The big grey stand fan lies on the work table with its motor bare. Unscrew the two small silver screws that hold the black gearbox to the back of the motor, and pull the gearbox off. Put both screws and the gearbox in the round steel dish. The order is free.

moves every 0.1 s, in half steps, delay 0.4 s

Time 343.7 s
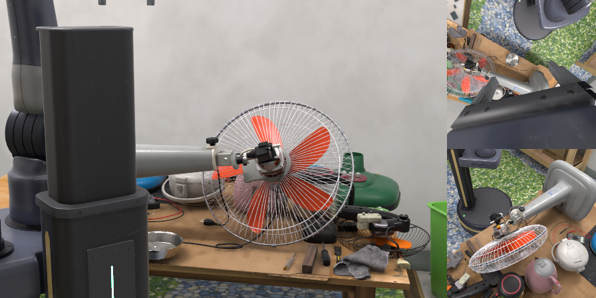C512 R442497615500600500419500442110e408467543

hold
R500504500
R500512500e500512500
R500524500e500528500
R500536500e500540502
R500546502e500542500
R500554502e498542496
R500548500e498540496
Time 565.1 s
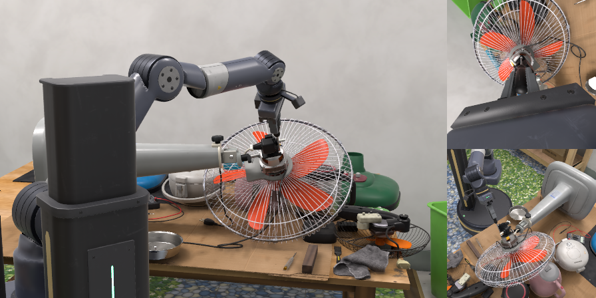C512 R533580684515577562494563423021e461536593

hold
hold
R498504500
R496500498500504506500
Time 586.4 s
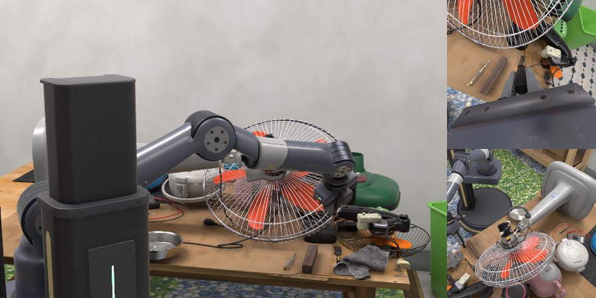C512 R570630656509572569587461529021e490568584

R497550520502506508500
R498544512500502502500
R498528506
R498516502
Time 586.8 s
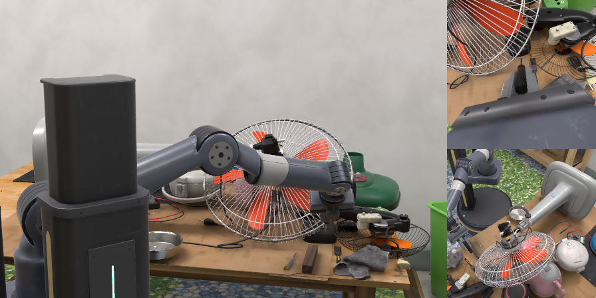C512 R568640664506567574600497495021e491578587

R500506500
hold
R498498498
hold
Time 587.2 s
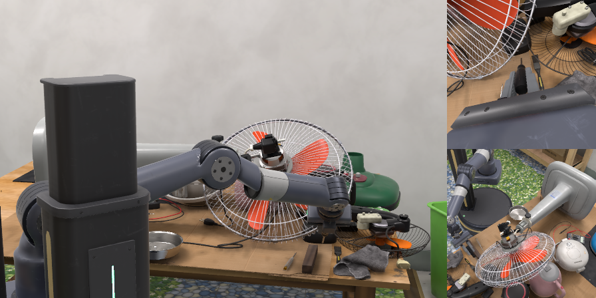C512 R568648667505567574600500493021e492583589

hold
R498510494504500500509
R498520488508500500500
R497526484508500500500
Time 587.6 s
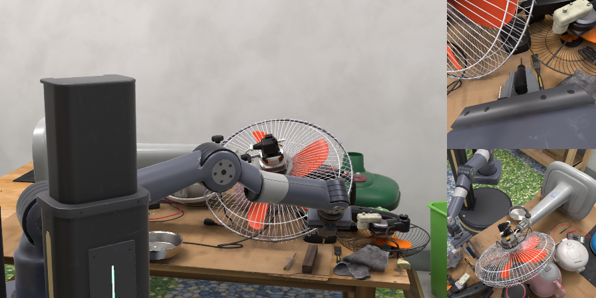C512 R568649667505567574600500493021e492584589

R497528484506500498500
R496526488506500498500
R496524488506502500500
R498520490506500500500
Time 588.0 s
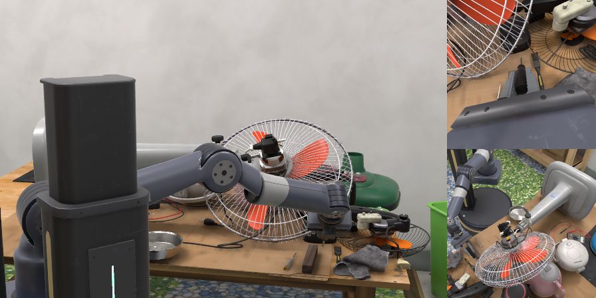C512 R568651665505563577600500493021e493585587

R498520490504500498500
R498518492504500498500
R496518494504500500500
R496518494504500500500
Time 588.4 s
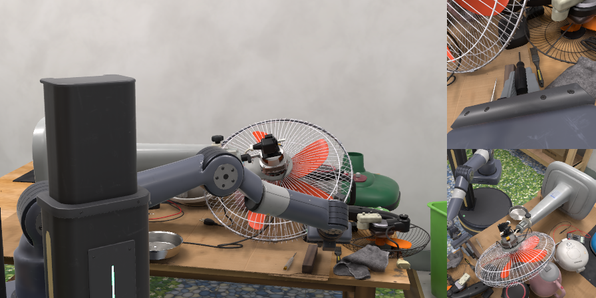C512 R568657662506559580600500492021e494587585

R498516496506500500500
R498516496504500500500
R498514496504500500500
R498506498502500498500
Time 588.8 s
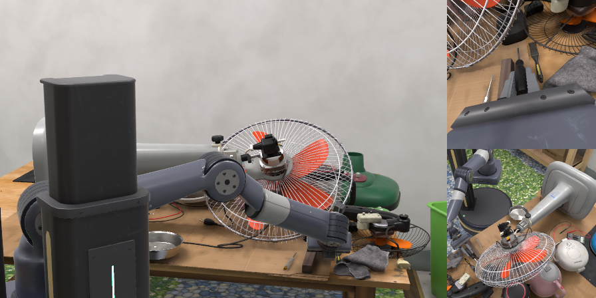C512 R567662661506556583600500493021e495589584

hold
hold
R498498500500500500500
hold
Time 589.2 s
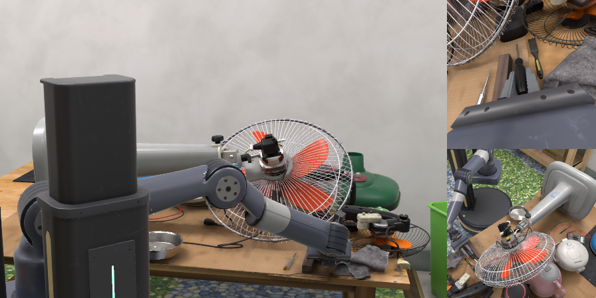C512 R567665660506552585600500493021e496592583

hold
hold
R498498500500500500510
R498498500500500500509
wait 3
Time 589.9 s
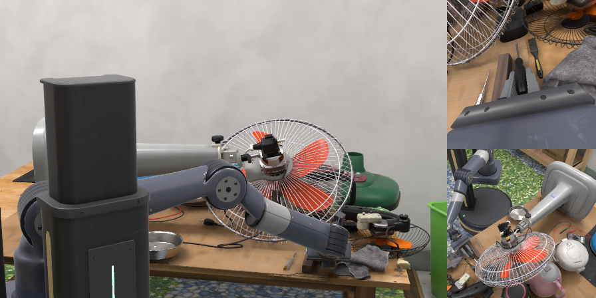C512 R567665660506552585600500493022e496592583

hold
hold
hold
hold
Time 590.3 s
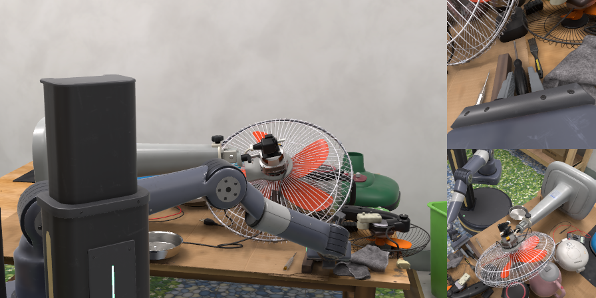C512 R567665660506552585600500493030e496592583

R498498502498500500500
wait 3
R500496500
R500488500e500492498
R498476498e502478498
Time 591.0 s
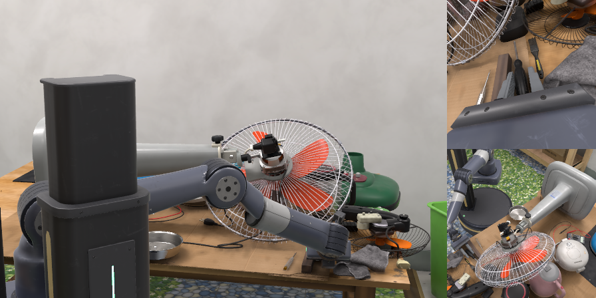C512 R567665660506553584600500493030e496592584

R498464500e500466500
R498454500e500458500
R498452500e500456498
R498458500e500462500
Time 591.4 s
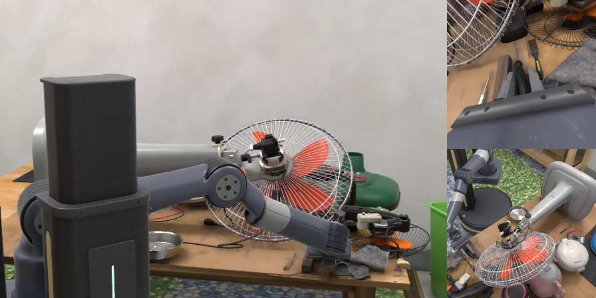C512 R567662660506553584600500493030e496589584

R498464500e500466500
R498466500e500468500
R498464500e500466500
R498464500e502466500
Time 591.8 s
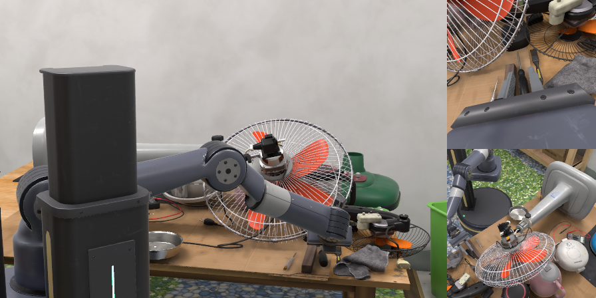C512 R567652660506553584600500493030e495580583

R498458500e500460500
R498460500e500462500
R498460500e502464500
R498458500e502462500
